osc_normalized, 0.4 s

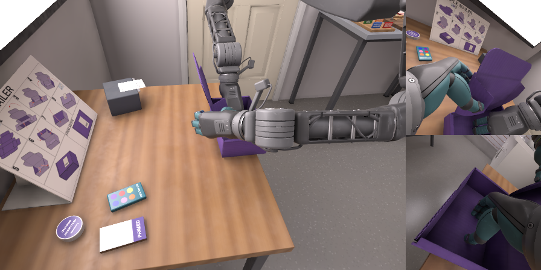R 423 133 751, -3 -10 -99, 20 97 -10, 52, tips 15 14 124, 21 81 126, 4 80 126, -13 80 122. L 538 217 881, -28 -83 -48, -96 22 18, 53, tips 15 -6 124, 21 -74 125, 4 -74 125, -12 -74 122. Base. Camera 742 674 1275, -26 -67 -69, -94 34 2

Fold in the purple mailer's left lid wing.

[0.000, 0.000, 0.000, 0.000, 0.000, 0.000, -0.18, 0.000, 0.000, 0.000, -0.003, -0.006, -0.001, 0.000, 0.000, 0.000, 0.000, 0.000, 0.000, -0.033, -0.013, -0.038, 0.020, 0.197, -0.016, 0.07, 0.000, 0.000, 0.000, 0.000, 0.038, 0.000, 0.000, 0.038, 0.000, 0.000, 0.038, 0.000, 0.000, 0.000, 0.000]
